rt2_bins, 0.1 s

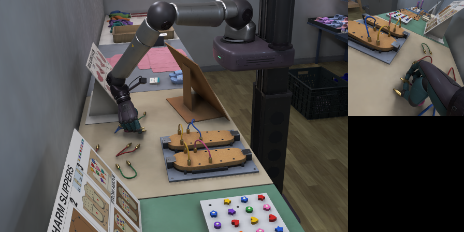R 489 115 16, -31 -3 -95, 0 100 -3, 1, tips 17 35 106, 19 56 108, 7 46 62, -10 43 56, -22 42 51. Base. Camera 495 1451 689, -10 -90 -42, -99 13 -4

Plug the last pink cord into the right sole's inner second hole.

0 126 126 138 128 128 128 255 128 128 128 128 128 128 128 128 128 128 128 128 128 128 128 128 128 128
